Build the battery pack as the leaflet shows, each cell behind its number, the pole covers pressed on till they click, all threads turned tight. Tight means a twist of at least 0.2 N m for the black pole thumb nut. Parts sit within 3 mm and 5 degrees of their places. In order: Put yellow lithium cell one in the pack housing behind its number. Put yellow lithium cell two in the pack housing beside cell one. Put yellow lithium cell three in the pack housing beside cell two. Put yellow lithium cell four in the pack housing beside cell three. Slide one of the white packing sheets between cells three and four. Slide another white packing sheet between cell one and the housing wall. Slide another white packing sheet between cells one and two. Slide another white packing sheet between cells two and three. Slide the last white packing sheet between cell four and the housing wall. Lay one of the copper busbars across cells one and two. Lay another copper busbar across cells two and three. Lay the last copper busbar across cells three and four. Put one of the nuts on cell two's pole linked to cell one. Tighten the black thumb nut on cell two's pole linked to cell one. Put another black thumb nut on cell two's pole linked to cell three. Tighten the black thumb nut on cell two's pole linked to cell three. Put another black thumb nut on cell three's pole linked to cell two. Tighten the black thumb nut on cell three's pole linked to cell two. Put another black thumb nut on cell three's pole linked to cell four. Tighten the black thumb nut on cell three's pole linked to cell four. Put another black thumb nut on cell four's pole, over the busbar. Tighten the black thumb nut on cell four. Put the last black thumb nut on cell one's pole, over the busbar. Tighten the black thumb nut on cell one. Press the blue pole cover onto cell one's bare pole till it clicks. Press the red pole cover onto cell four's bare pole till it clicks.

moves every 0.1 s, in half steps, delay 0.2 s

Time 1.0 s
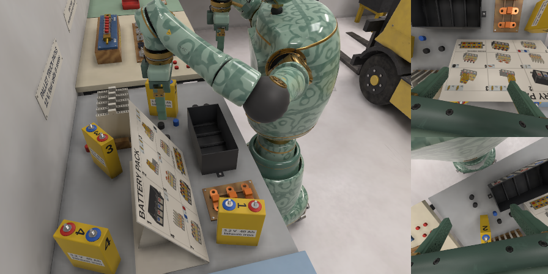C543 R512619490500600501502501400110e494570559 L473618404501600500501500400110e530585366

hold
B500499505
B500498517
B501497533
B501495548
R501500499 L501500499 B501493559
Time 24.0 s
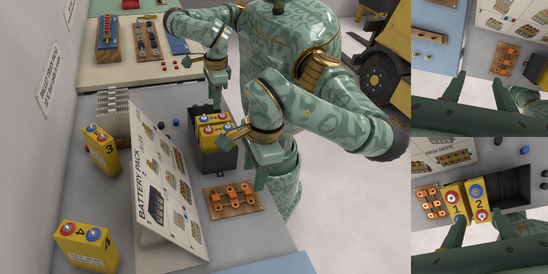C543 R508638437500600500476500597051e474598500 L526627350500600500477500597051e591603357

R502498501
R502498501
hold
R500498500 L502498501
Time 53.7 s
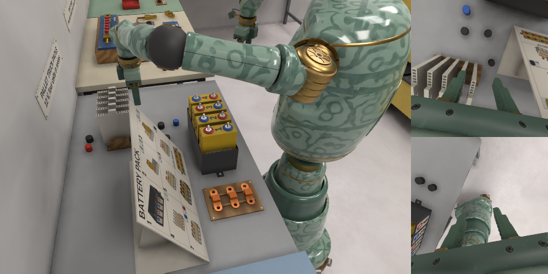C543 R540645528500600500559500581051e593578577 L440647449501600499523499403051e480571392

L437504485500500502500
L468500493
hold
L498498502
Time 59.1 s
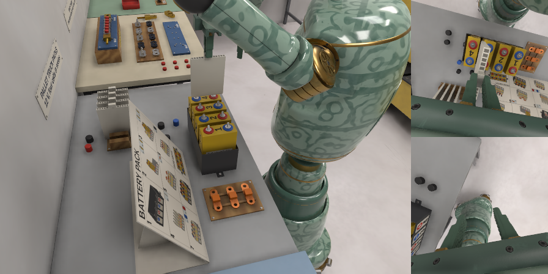C543 R540645528500600500559500581051e593578576 L502610457499600500522500403011e495539387

hold
hold
hold
L498500498
hold
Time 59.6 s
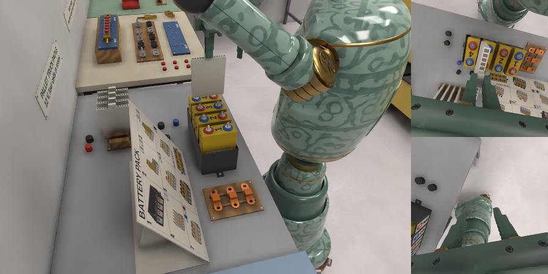C543 R540645528500600500559500581051e593578576 L503610458500600500522500403011e495539387

hold
hold
L500518500498498500500
L498538502
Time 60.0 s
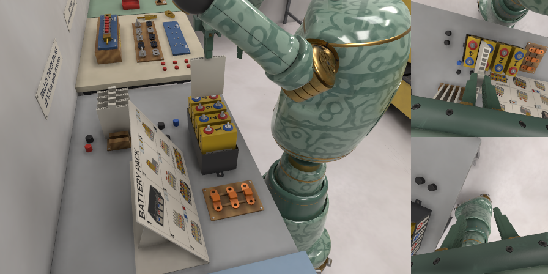C543 R540645528500600500559500581051e593578576 L502610458500600500522500403011e495539387

L498548502
L500552500
L500566498
L500584500500500500500
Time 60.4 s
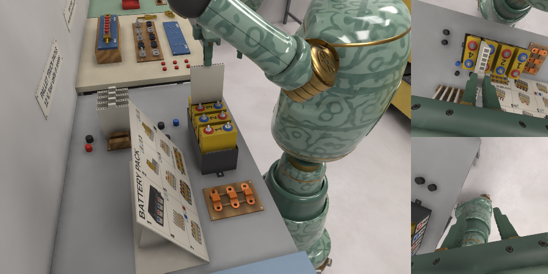C543 R540645528500600500559500581051e593578576 L502619458500600499523499403011e493542389

L500600500
L500604500
L500594498
L500580498
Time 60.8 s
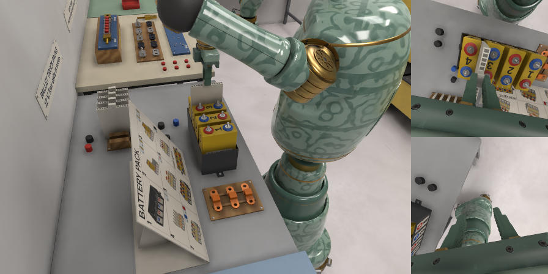C543 R540645528500600500559500581051e593578576 L502638458500600499523499403011e487551393

L500558500
L500538500
L500518498
hold
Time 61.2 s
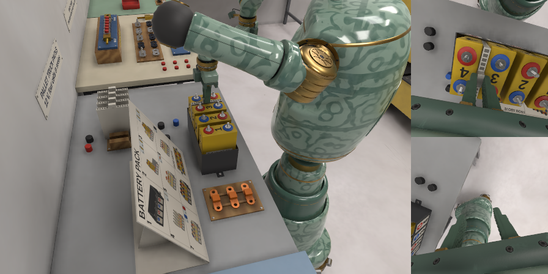C543 R540645528500600500559500581051e593578576 L502654458500600499523499403011e483561398

hold
L502504500
L502504500498500500515
hold
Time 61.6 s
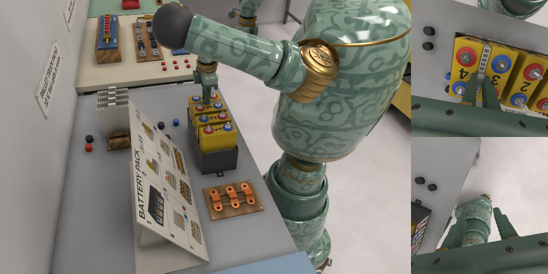C543 R541645528500600500559500581051e593578576 L502655458500600499523499403011e483563398

hold
hold
R500494500 L500498502
R500464500 L500468502
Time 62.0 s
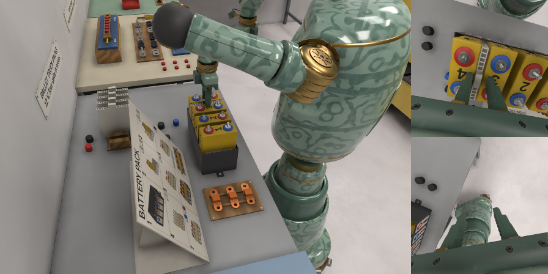C543 R541645528500600500559500581051e593578576 L502655458500600499523499403026e483562399

R500430500 L502434500
R503418497 L503418497502500500500
R503428497 L504424499
R502458500 L500456500
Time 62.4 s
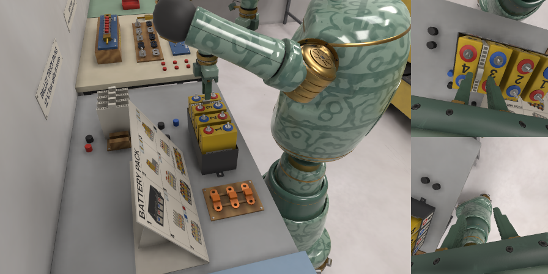C543 R540635528500600500559500581051e594574576 L502646458500600499523499403026e484558397

R500486500
hold
hold
L502498498
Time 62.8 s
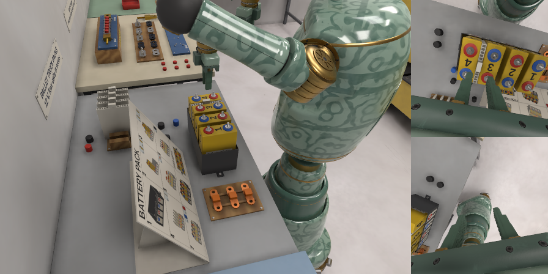C543 R541628528500600500559500581051e596570576 L502638458500600499523499403026e487552394

hold
hold
hold
hold
R502500498 B500500502
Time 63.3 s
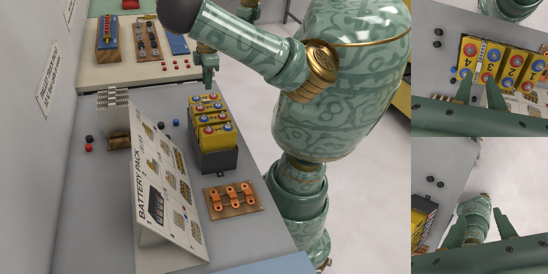C543 R540628528500600500559500581051e595570576 L502638458500600499523499403026e487552394

B500499510
R500500500 B501498520
L500500500 B501497531
B501497541
B502496550
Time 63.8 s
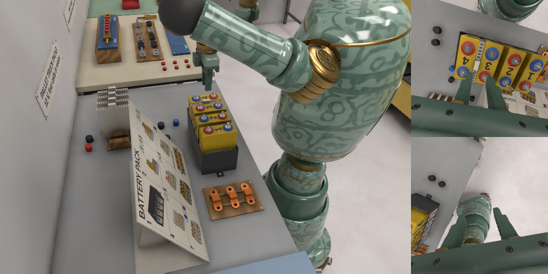C543 R538628527500600500556500583051e591570576 L502638455500600499526499403026e488552391

L502498498502500500500 B502495557
B502495564
B502494570
B503494575
